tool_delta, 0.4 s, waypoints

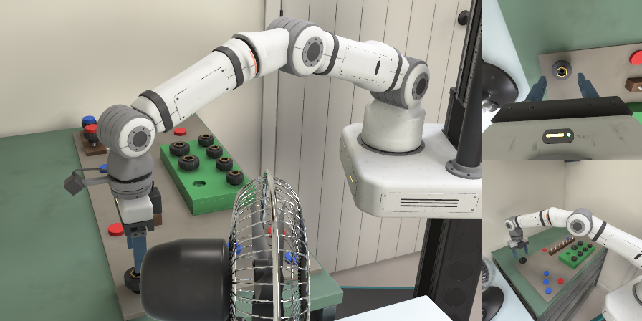R -171 568 784, 0 100 -1, -34 1 94, 62. Camera 658, 0 45 89, 100 -1 0

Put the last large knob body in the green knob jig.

R502496503500500500500
